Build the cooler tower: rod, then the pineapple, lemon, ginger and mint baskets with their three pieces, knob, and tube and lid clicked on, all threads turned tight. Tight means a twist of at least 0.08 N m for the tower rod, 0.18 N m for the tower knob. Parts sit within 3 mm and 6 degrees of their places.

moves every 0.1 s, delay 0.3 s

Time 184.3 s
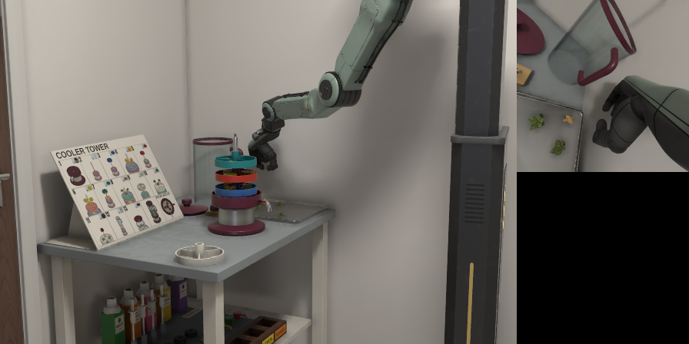C510 R503603863526594519441500581010t522536629i523577631m508552589r487548580e553527759

R500520500e500519500
R500525500e499520501
R500525500e499519502
R500521500e500519501
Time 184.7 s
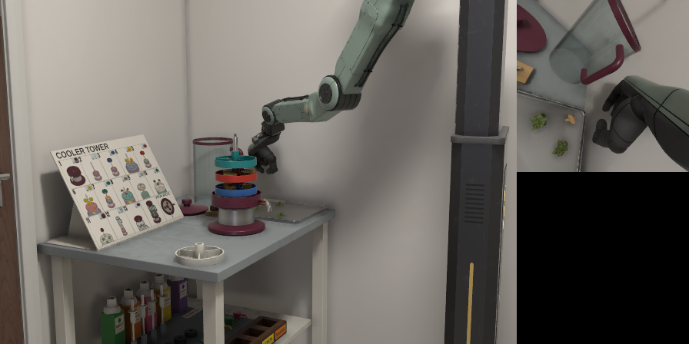C510 R503607863527594519441500581010t522536629i523577631m508552589r487548580e553530759

R500518500e500520500
R500516500e501521499
R501510500e501518499
hold
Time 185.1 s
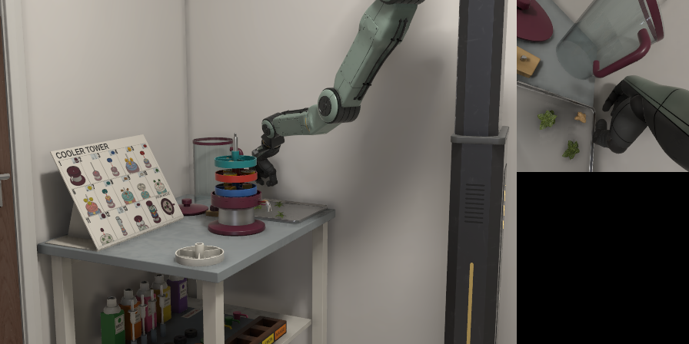C510 R503617863527594519441500581010t522536629i523577631m508552589r487548580e552539759

hold
R500500500
hold
Rr500500499
